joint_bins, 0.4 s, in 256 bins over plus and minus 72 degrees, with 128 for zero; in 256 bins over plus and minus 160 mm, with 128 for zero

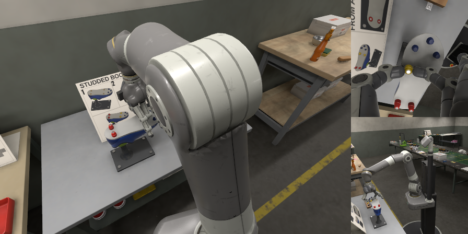R joints -47 13 -33 100 -16 82 138, 529 162 198, 0 0 -100, -86 -51 0, 14, tips 0 -22 157, 30 108 170, 0 16 159, -30 108 170. Torso joints 603. Base. Head -14 46. Camera 18 137 694, 68 -17 -72, -24 -97 0

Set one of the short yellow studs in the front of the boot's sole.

121 129 119 128 131 128 152 17 128 128 128 128 128 128 128 128 128 128 128 128 128 128 128 128 128 128
